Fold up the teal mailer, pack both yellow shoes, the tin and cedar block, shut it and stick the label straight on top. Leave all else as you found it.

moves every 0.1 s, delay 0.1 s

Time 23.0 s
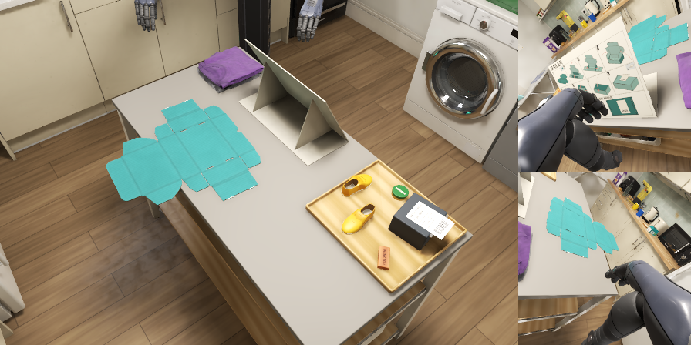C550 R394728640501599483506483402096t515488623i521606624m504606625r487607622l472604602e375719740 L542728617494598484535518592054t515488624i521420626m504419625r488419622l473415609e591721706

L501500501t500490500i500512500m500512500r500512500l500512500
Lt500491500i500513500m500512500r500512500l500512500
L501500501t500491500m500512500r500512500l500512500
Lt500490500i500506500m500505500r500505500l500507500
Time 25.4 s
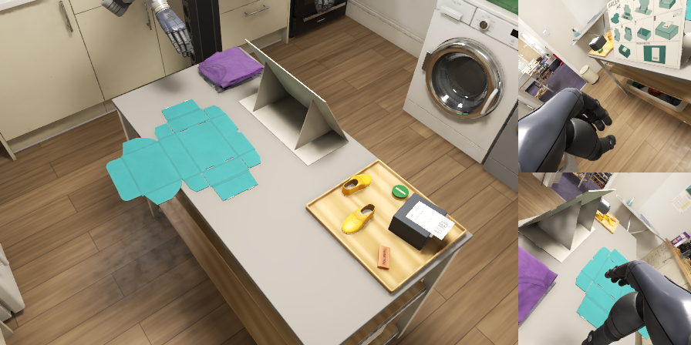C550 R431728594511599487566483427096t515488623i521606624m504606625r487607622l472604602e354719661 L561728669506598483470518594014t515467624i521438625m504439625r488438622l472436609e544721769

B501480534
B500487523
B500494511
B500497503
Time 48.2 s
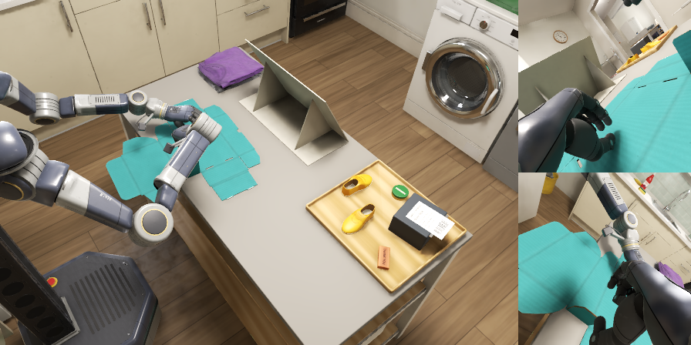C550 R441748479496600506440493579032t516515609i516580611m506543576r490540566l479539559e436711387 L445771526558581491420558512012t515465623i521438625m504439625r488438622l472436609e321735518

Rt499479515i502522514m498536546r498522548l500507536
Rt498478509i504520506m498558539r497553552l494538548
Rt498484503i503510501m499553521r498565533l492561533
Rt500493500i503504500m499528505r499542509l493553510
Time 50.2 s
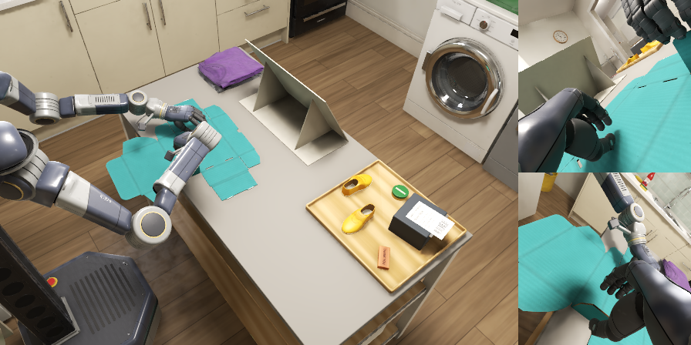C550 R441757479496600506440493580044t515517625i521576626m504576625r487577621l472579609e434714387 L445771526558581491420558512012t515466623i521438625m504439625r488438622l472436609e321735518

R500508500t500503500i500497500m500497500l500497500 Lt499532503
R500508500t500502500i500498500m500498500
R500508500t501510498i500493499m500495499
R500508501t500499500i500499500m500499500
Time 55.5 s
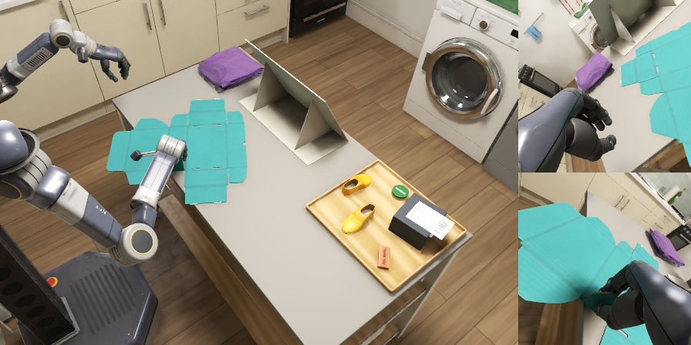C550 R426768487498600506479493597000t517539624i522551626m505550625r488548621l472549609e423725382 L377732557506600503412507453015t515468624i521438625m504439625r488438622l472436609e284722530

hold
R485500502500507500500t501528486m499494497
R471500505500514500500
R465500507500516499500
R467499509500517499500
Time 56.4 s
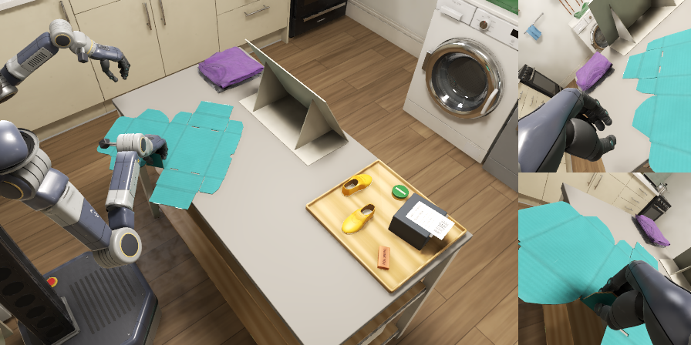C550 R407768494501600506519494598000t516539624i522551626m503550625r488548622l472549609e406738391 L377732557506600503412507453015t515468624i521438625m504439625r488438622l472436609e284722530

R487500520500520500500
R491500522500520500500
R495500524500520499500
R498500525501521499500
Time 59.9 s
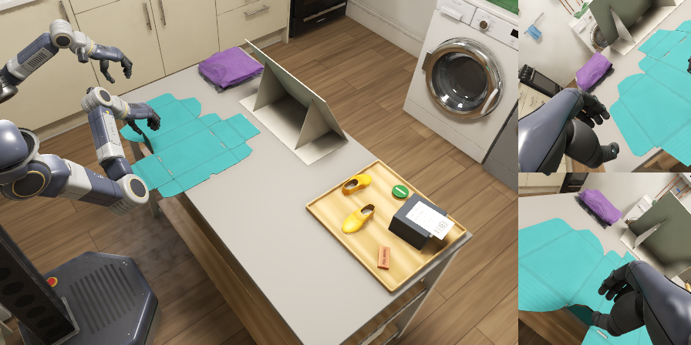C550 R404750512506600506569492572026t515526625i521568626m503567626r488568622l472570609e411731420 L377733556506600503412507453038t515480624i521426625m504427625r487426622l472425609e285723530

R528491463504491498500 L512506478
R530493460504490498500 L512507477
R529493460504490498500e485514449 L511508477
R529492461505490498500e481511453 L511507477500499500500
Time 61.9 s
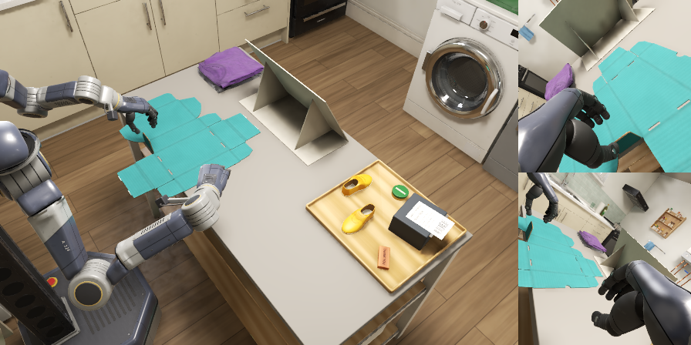C550 R466734435503590543505457590026t515526625i521568626m503567626r488568622l472570609e404729359 L404752511505600503415506448039t515480624i521426625m504427625r487426622l472424609e310734522

L498522501
L499522500
L499522500
L499522500
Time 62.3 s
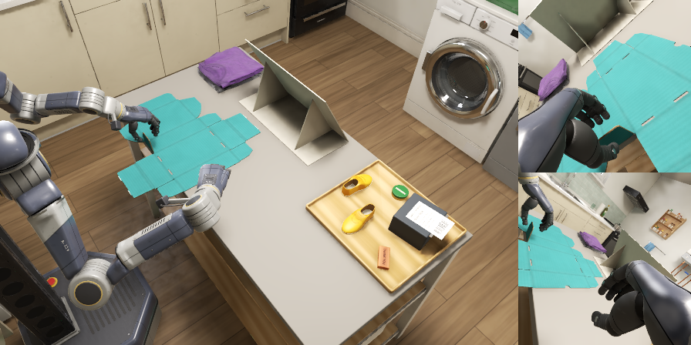C550 R466734436503591542505458591026t515526625i521568626m503567626r488568622l472570609e404729359 L403762511506600504415507448039t515480624i521426625m504427625r487426622l472424609e305737518

L499521499
L499513499
hold
hold
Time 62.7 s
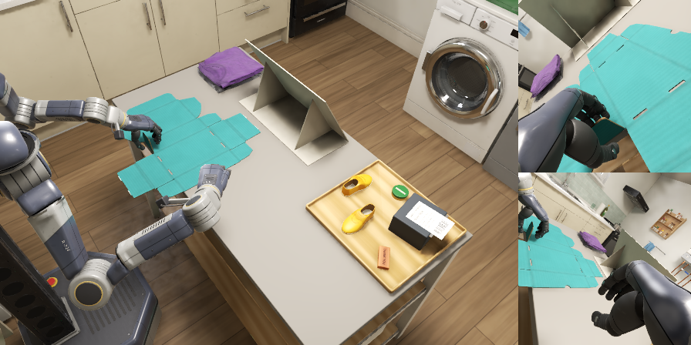C550 R466734436503591542505458591026t515526625i521568626m503567626r488568622l472570609e404729359 L403769511506600504415507448039t515480624i521426625m504427625r487426622l472424609e303738515

hold
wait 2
R497499501 L498499502
hold
hold
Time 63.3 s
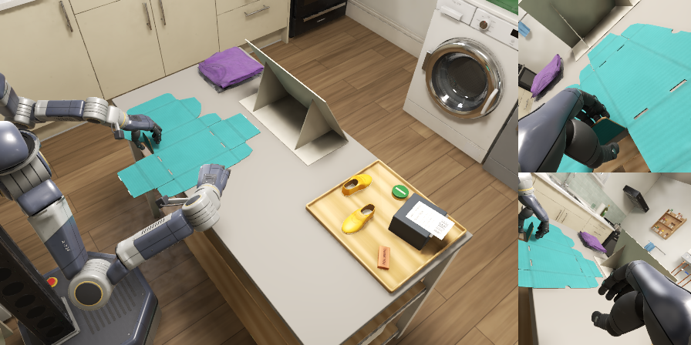C550 R466734436503591542505458591026t515526625i521568626m503567626r488568622l472570609e404729359 L403769511506600504415507448039t515480624i521426625m504427625r487426622l472424609e303737516

hold
Lt500495500i500504500m500505500r500506500l500505500
hold
Lt500495500m500505500r500506500l500505500
Lt500496500i500504500m500505500r500506500l500505500
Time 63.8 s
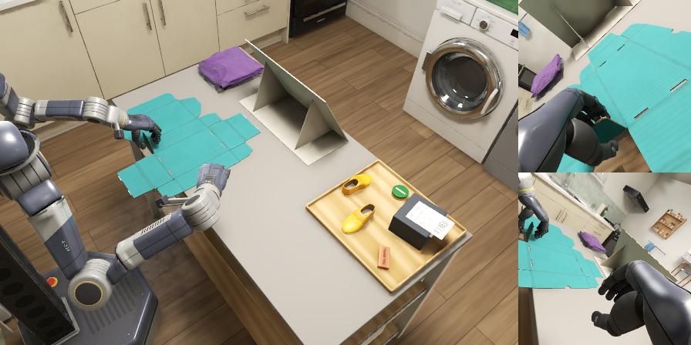C550 R466734436503591542505458591026t515526625i521568626m503567626r488568622l472570609e404729359 L403769511506600504415507448030t515475624i521430625m504432625r487432622l472429609e303737516

Lt500496500i500504500m500505500r500506500l500505500
Li500504500m500505500r500506500l500505500
Lt500496500i500504500m500505500r500506500l500505500
Lt500496500i500504500m500505500r500506500l500505500
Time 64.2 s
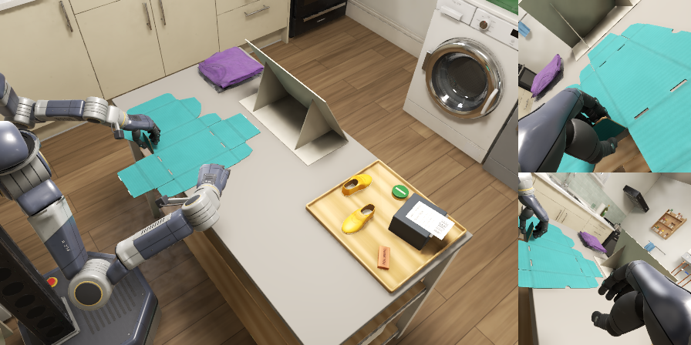C550 R466734436503591542505458591026t515526625i521568626m503567626r488568622l472570609e404729359 L403769511506600504415507448021t515471624i521435625m504438625r487439622l472435609e303737516

Li500504500m500505500r500506500l500506500
Lt499496500i500504500m500505500r500506500l500506500
Lt499496500i500504500m500505500r500506500l501506500
Lt500496500i500504500m500505500l501506500
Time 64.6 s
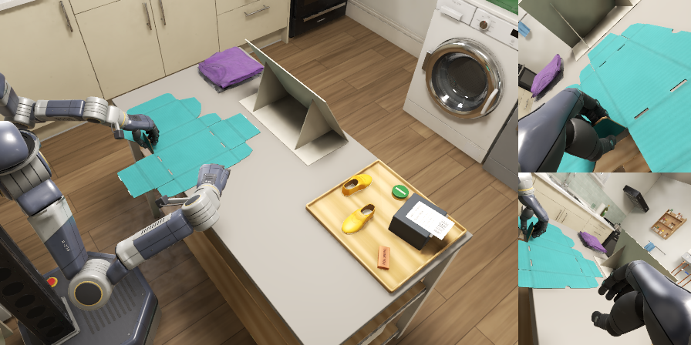C550 R466734436503591542505458591026t515526625i521568626m503567626r488568622l472570609e404729359 L403769511506600504415507448010t515467624i521440625m504444626r487446622l472443609e303737516

Lt500496500i500504500m500506500
Lt500496500i500504500
Lt500495500i500504500
Lt500501500i500505500
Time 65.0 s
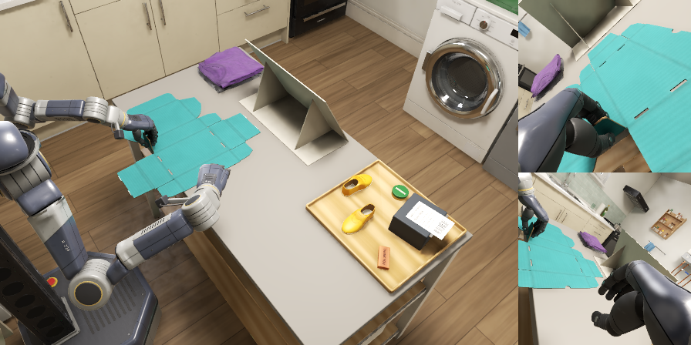C550 R466734436503591542505458591026t515526625i521568626m503567626r488568622l472570609e404729359 L403769511506600504415507448002t515463625i521444625m504448626r487449622l473447609e303737516

Lt500501500i500505500
Lt501493498i500502499m500503498r500504500l500504500
Lt502480493i499506496m500505497
Lt503470487i499511494m500507496
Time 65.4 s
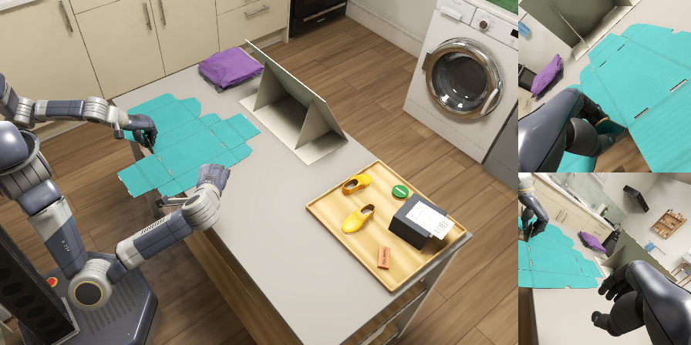C550 R466734436503591542505458591026t515526625i521568626m503567626r488568622l472570609e404729359 L403769511506600504415507448000t515462624i521447625m504449626r487451623l473449610e303737516

Lt504469485i499514493m501509495r501506497
Lt503470486m501510495r502507497
Lt503471486
hold
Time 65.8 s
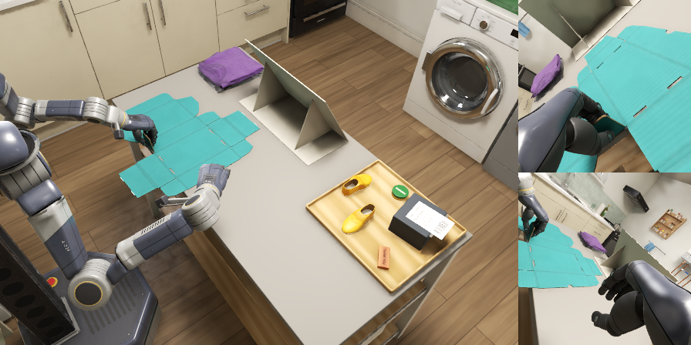C550 R466734436503591542505458591026t515526625i521568626m503567626r488568622l472570609e404729359 L403769511506600504415507448000t516460624i522447624m503450625r488452622l473451609e303737516

hold
hold
hold
hold
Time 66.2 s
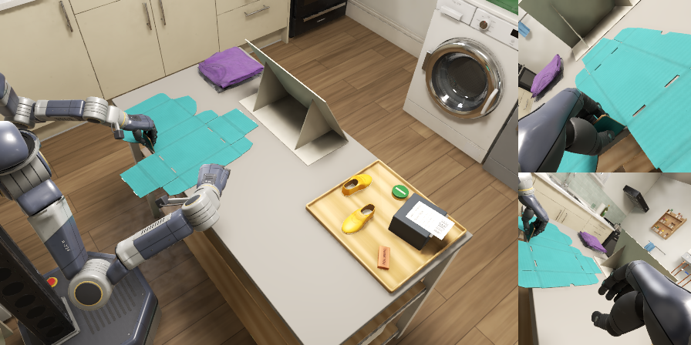C550 R466734436503591542505458591026t515526625i521568626m503567626r488568622l472570609e404729359 L403769511506600504415507448000t516460624i522447624m503450625r488453622l473451609e303737516

hold
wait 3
L500500504500504500500
L502500512500511500500
L503499519500516500500e494481529
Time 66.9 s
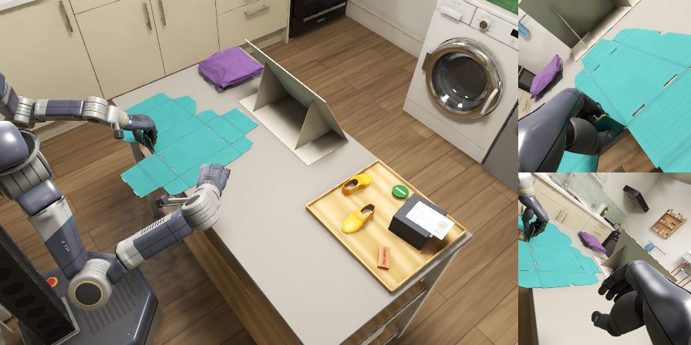C550 R466734436503591542505458591026t515526625i521568626m503567626r488568622l472570609e404729359 L404769513506600503412507453000t516460624i522447625m503450625r488453622l473451609e302735519

L503499521500518500500t501471486i498515493r500503498
L501499518500518500500
L496499512500518500500
L492499508500518499500t500472486i499517492r500500499
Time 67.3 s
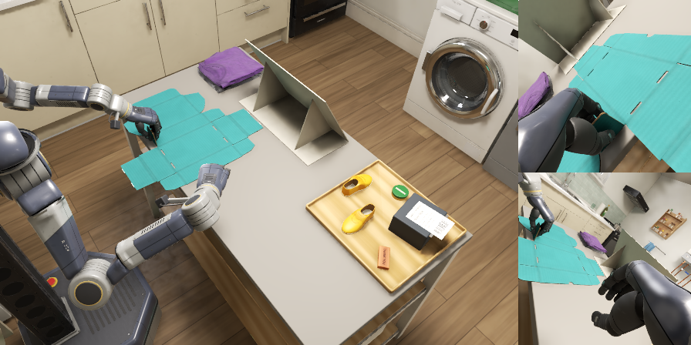C550 R466734436503591542505458591026t515526625i521568626m503567626r488568622l472570609e404730359 L405769521506600502403507477000t517460624i521445625m503451625r488455621l473451609e298726531

L490500506500518499500
L492499504500514500500
L496499502
hold
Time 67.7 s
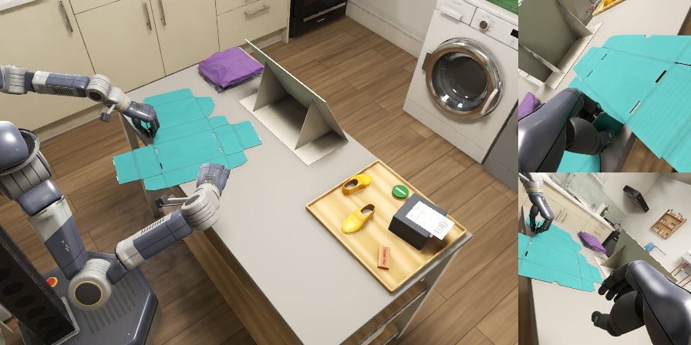C550 R466734436503591542505458591026t515526625i521568626m503567626r488568622l472570609e404730359 L402769523507600501400507500000t517459624i521445625m503451625r488454620l473451609e295718537

hold
Lt499473487r501502499
hold
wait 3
L500500503500509500500
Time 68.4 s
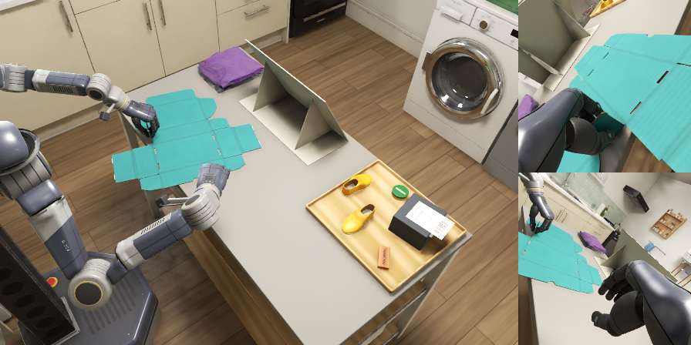C550 R466734436503591542505458591026t515526625i521568626m503567626r488568622l472570609e404730359 L402769523507600500400507500000t516459624i521445625m503451625r489454620l473451609e295718537

L502500506500518500500t498473487
L504500509500521500500
L504500509500521500500
L504500509500521500500
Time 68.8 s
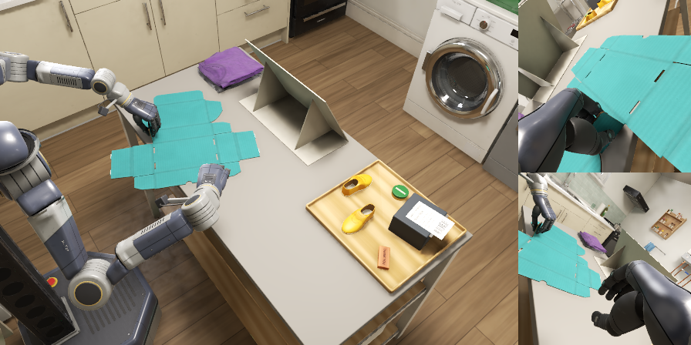C550 R466734436503591542505458591026t515526625i521568626m503567626r488568622l472570609e404730359 L403769526506600499403507524000t516459624i521445625m503451625r489455620l473451609e299708545

L504500508500522500500
L507499507500522500500
L510499506500521500500
L512500505500521499500t497473487
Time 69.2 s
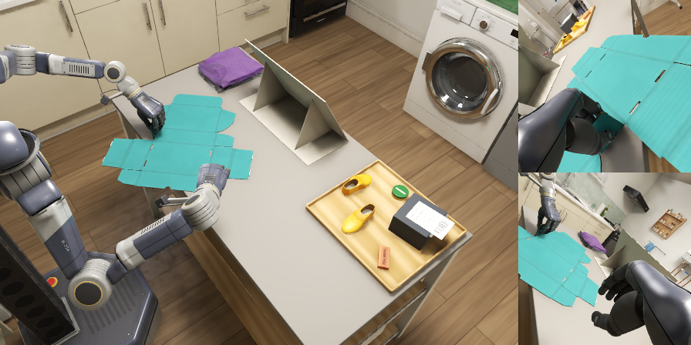C550 R466734436503591542505458591026t515526625i521568626m503567626r488568622l472570609e404730359 L406769529505600497416506553000t516459624i521445625m503451625r489455620l473451609e308707546

L514500505500522499500e535496500
L516499504500522500500
L520500504500521500500
L525500505500520500500
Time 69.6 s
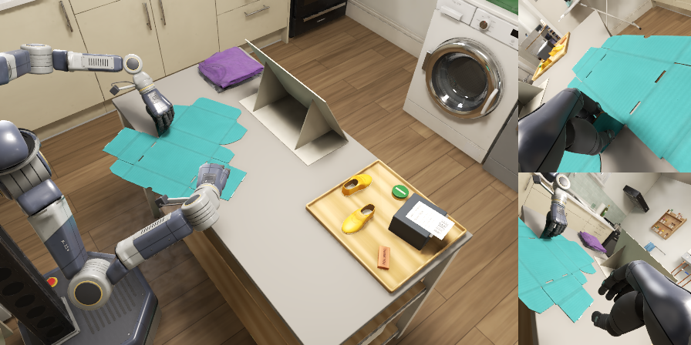C550 R466734436503591542505458591026t515526625i521568626m503567626r488568622l472570609e404729359 L413769531504600494437507577000t516460624i521445625m503451625r489455620l473451609e325705546

L528500506501520500500
L524500505501516500500
L517500504500510500500t496473487
L513500504500508499500
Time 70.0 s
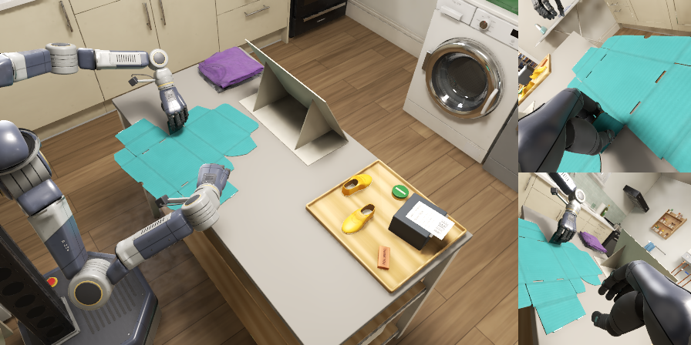C550 R466734436503591542505458591026t515526625i521568626m503567626r488568622l472570609e404729359 L424769534502600493459507591000t516460624i521445625m503451625r489455620l473451609e347701539

L513500505501508499500
L511499503501507500500
L505499500501504500500
L500499499
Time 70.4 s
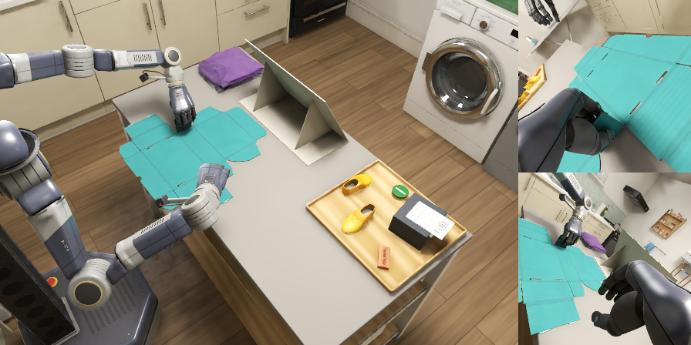C550 R466734436503591542505458591026t515526625i521568626m503567626r488568622l472570609e403730359 L429769535502600493469507595000t516460624i521445625m503451625r489455620l473451609e361697528

hold
hold
hold
hold
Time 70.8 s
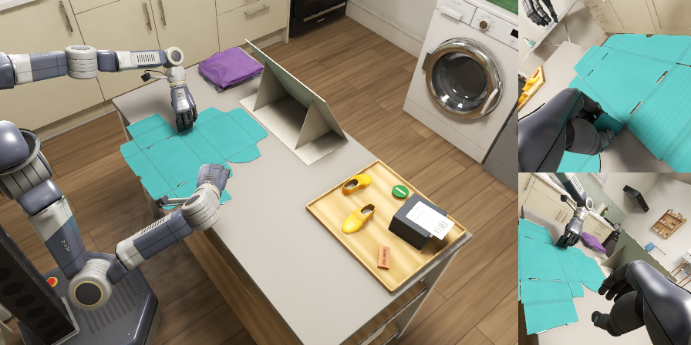C550 R466734436503591542505458591026t515526625i521568626m503567626r488568622l472570609e403730359 L429769535502600494469507595000t516460624i521445625m503451625r489455620l473451609e361697529

hold
L497499500t495473487r500503498
hold
hold
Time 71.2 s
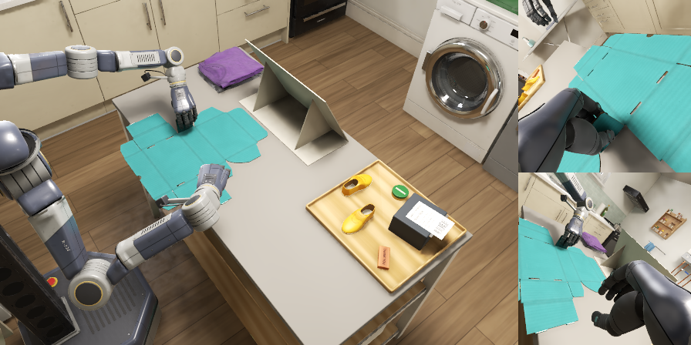C550 R466734436503591542505458591026t515526625i521568626m503567626r488568622l472570609e403730359 L429769535502600494469507595000t515460624i521445625m503451625r488455620l473451609e361697529

hold
Rt500506500i500494500m501494500r500495500l500495500 L498499499t497482492i499512495m501505497r500501499
Lt499496498i500503499m500501499r500501500
Rt500503499i500498499m500499499r500495500l500495500 Lt500501500i500499500m500499500r500499500l500499500
Rt500502500i500498500m500498500 Lt500502500i500497500m500498500r500498500l500497500
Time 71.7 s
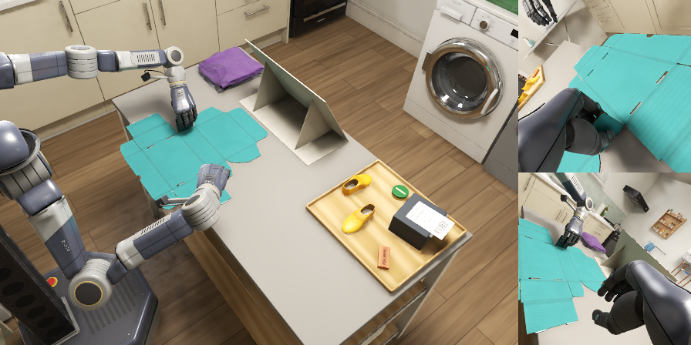C550 R466734436503591542505458591017t515531625i521563626m504562626r488563622l472566609e403730359 L429769535502600494469507595000t516461624i521445625m503450625r488455620l473451609e361697529

Rt500501500m500499500 Lt499503500i500496500m500496500r500496500l500496500
Lt499505500i500494500m500493500r500492500l500494500
Lt499513500i500488500m500487500r500485501l499485500
Lt500510500i500492500m501489500r500488501l500487500
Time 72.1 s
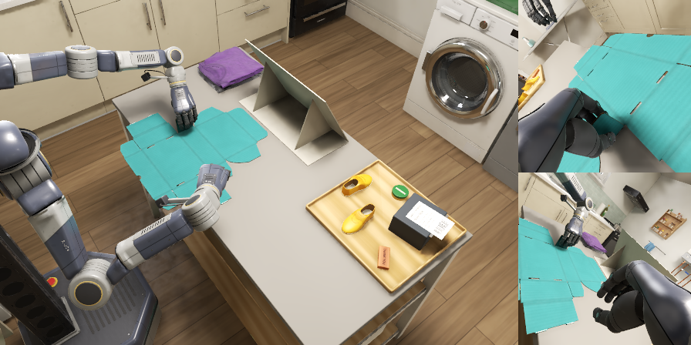C550 R466734436503591542505458591015t515532625i521562626m504562626r488562622l472564609e403730359 L429769535502600494469507595008t515465624i521440625m503445625r488449620l473445609e361697529

Lm501490500r500487502l500491500
Lr500492501l500494500
Ll500496500
hold
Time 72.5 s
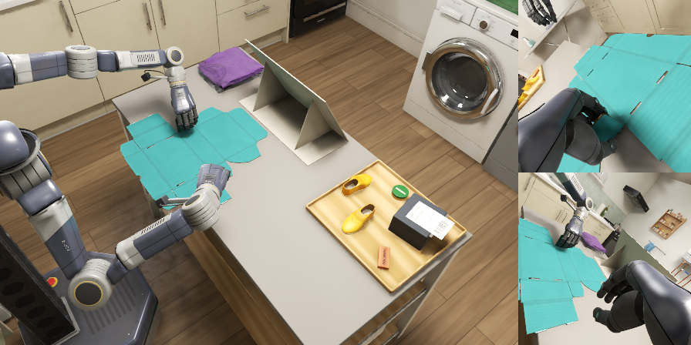C550 R466734436503591542505458591015t515532625i521562626m504562626r488562622l472564609e403730359 L429769535502600494469507595026t515474624i521433625m504433625r488434621l472432609e361697529

Lr500499500
hold
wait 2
L498495499
L497482499
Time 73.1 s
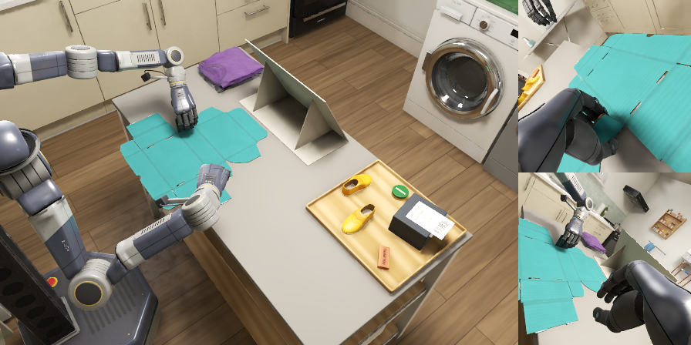C550 R466734436503591542505458591015t515532625i521562626m504562626r488562622l472564609e403730359 L430768535502600494469507595027t515474624i521433625m504433625r488432621l472431609e361697529

L496470499
L495465499
R497500502 L495468498499499500500e488486516
R494504509502497501500 L495474497499497500500e486489514
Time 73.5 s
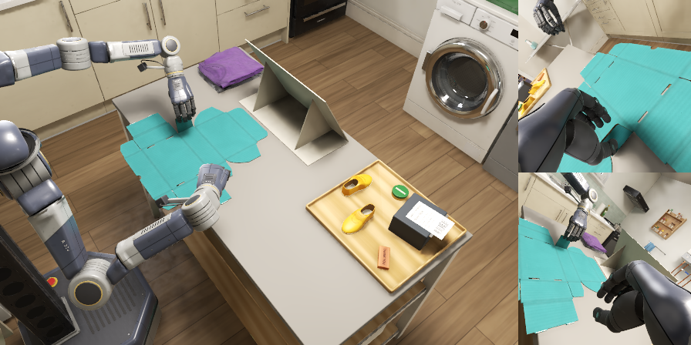C550 R466734436503591542505458591015t515532625i521562626m504562626r488562622l472564609e403730360 L428755535502600494469507595027t515474624i521433625m504433625r488432621l472431609e352693538

R490508519503494501500 L493481496499494500500
R485512530505491501500 L491490496499491499500
R480516538507489501500 L489497496499488499500
R478518541507488501500 L488499495498487499500
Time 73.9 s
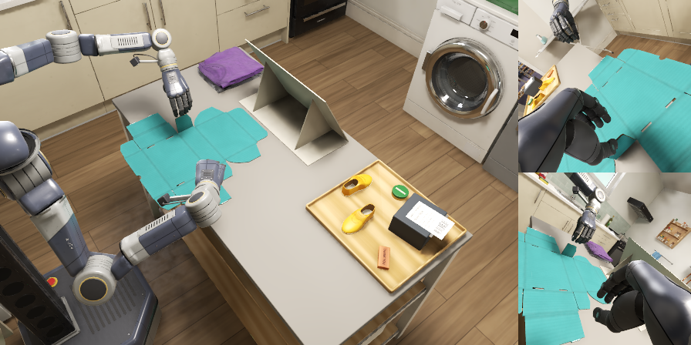C550 R459739448495587549495451587015t515532625i521562626m504562626r488562622l472564609e404733365 L425750533504600493457508590027t515474624i521433625m504433625r488432621l472431609e341694545

R479517541507488501500 L488499494498487499500
R479517541507488502500e510503518 L489499494499487499500
R479518541507488502500e512501518 L490499495499487499500
R480518541507488501500e513500521 L490498495498488499500
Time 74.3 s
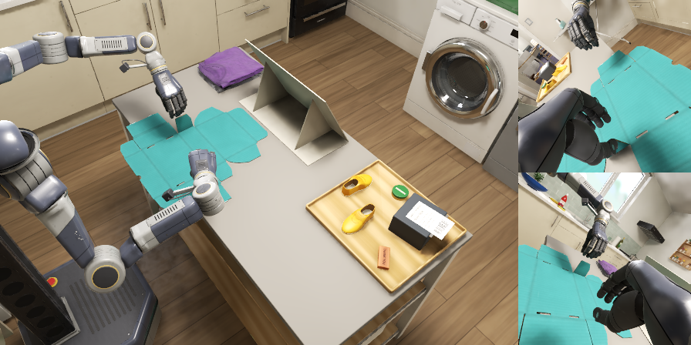C550 R450747467483582555481442579015t515532625i521562626m504562626r488562622l472564609e407735374 L421750531507599492440510579027t515474624i521433625m504433625r488432621l472431609e329697548

R479517541507488501500e514499524 L489499494498488499500
R479517541508488502500e515498526 L489500494499487499500e476503504
R480518540508488502500 L489499495499487499500e476500504
R480518540507488501500 L489499495499487499500
